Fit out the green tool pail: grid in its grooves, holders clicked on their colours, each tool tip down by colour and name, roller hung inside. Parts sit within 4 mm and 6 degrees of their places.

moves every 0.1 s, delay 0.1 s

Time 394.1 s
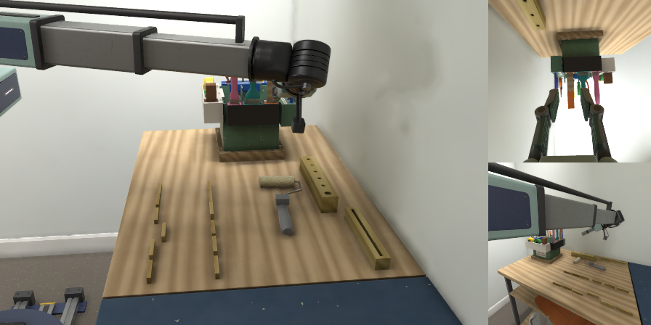C522 R526570516491550586401500489034e507541473

B501434500
B501437500
B500442500
B501449500
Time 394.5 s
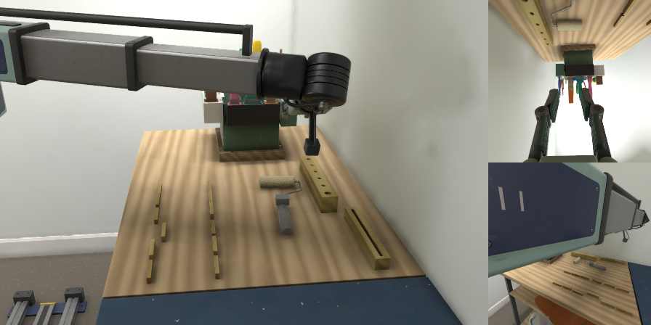C522 R529571485490550586401499489034e510541438

B501456500
B500464500
B500472500
B500482500
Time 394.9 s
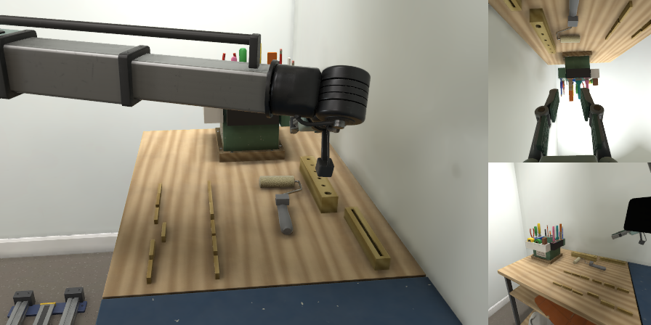C522 R531570466490550586401500489034e512541422

B500492500
hold
hold
hold
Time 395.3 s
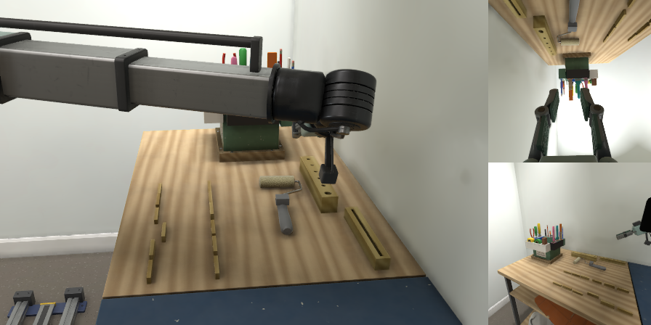C522 R531570463490550586401500489034e512541420

hold
hold
R499507500501500500500
R498515501502501500500
R497527501503501500500
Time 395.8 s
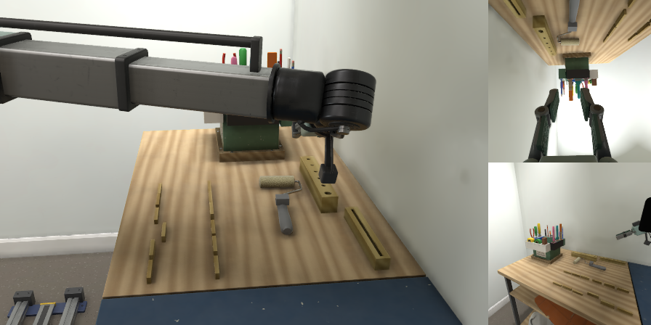C522 R531571463490550586401500489034e512542420

R496536501504502500500
R494548501506502500500
R493557502507502501500
R492564502508502501500
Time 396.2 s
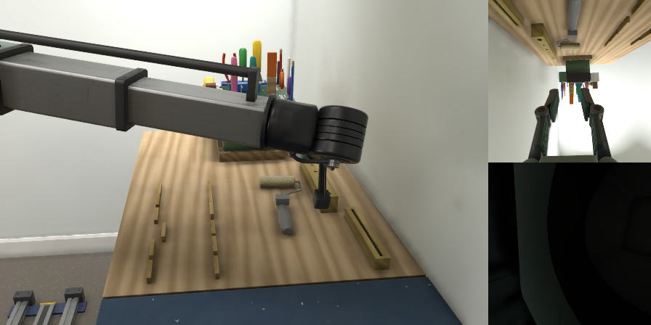C522 R529586464493544589400500492034e509560419

R492567503508503501510
R492566502508503500500
R492563502508503500500
R494555502507502500500
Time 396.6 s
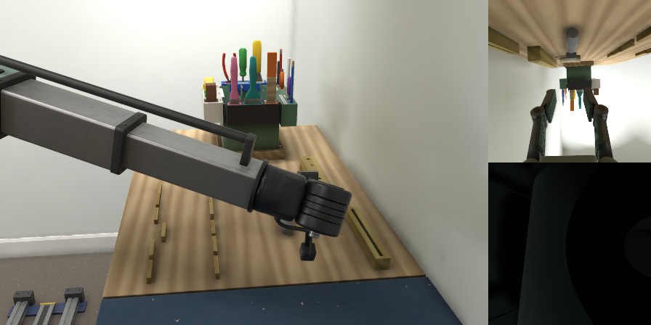C522 R526609465495534594400500495044e506586417

R495546503505502500500
R497531507
R497518510501501500500
R499507509
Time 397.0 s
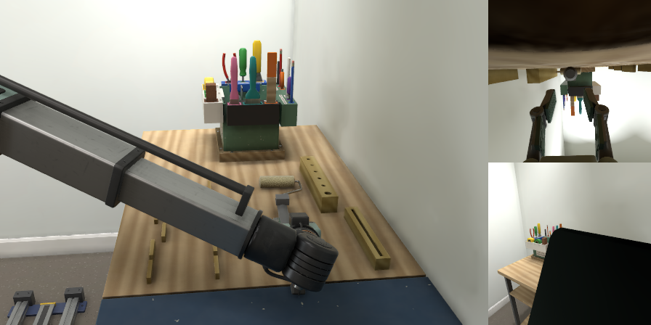C522 R525624466497529596400500497044e504600418

hold
R500500501
hold
hold
R500501505
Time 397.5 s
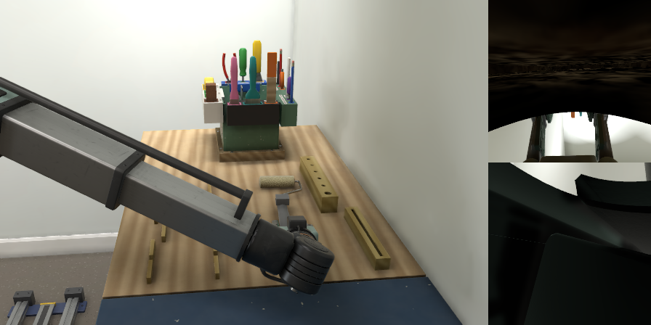C522 R525625468497529596400500497044e503600419

R500503511
R499506519
R499507524
R499508526
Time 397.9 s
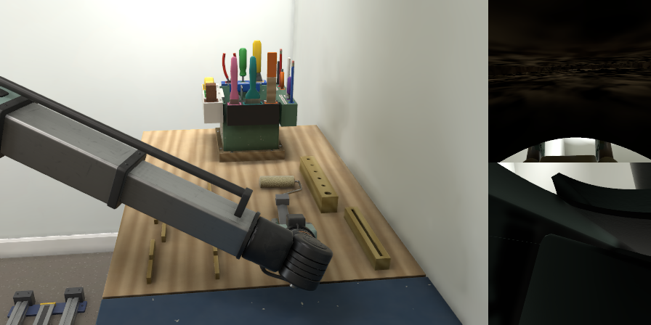C522 R524627472497528596400500497044e503601422

R499508525
R498507521
R499505516
R499503510500499500500
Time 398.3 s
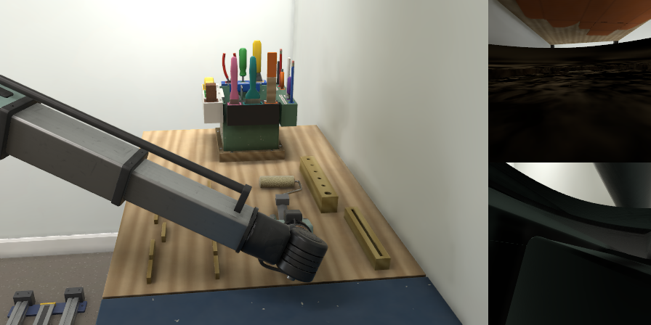C522 R524629481497529596400500497044e503604431

R500501505500499500460
R500500501500500500460
R500500499500500500460
R500500499500500500460
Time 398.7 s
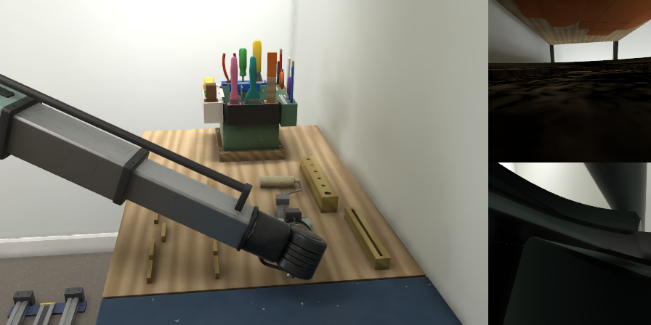C522 R524630483497529596400500497026e503604432

R500500500500500500474
hold
R500499500
R500492500
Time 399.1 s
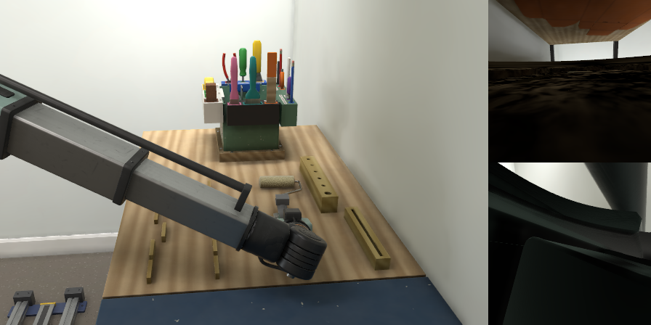C522 R524630483497529596400500497025e503604432

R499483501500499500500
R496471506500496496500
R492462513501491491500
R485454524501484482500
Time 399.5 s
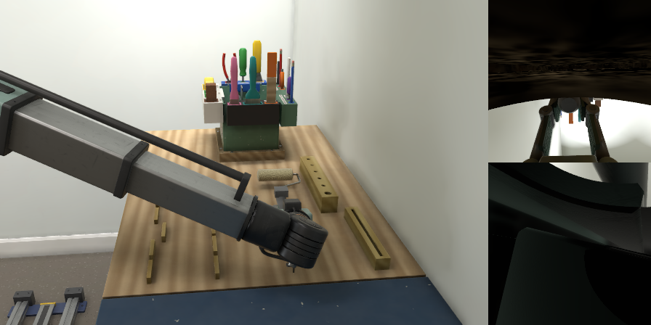C522 R523621484494529595400505492025e503596434

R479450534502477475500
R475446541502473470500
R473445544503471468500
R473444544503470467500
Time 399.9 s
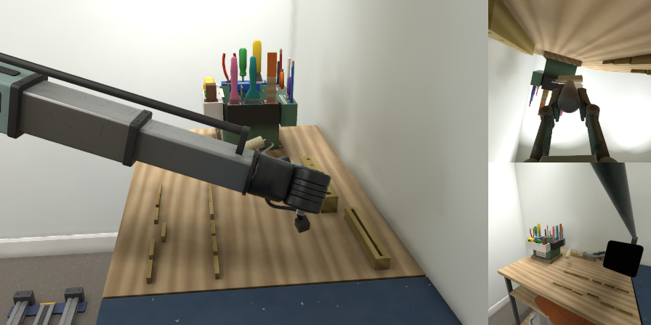C522 R515603498475533591415537463025e505577448

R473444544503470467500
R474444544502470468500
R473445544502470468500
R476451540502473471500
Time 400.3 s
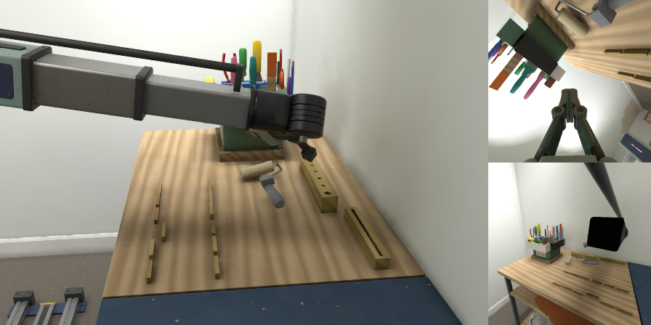C522 R506585512460543581449563441000e504560463

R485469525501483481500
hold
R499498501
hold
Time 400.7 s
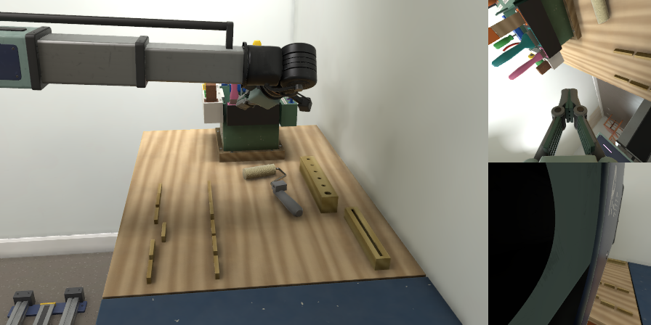C522 R501575520456552573476572434000e502544477

R500501500
R504505497499502503500
R508511492498504506500
R514520486498506510500
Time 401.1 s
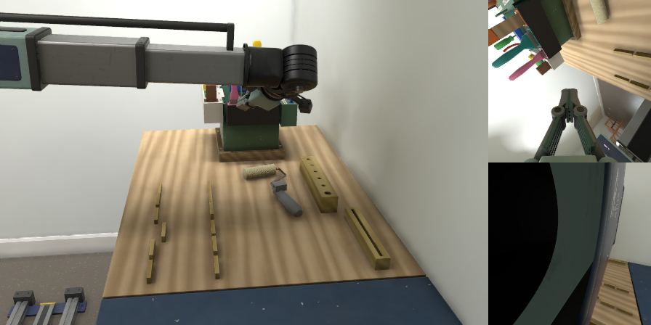C522 R502576519456551573473570434000e503545476

R519528480497509514500
R525536475496512519500
R530542470495514523500
R533547466495516526500
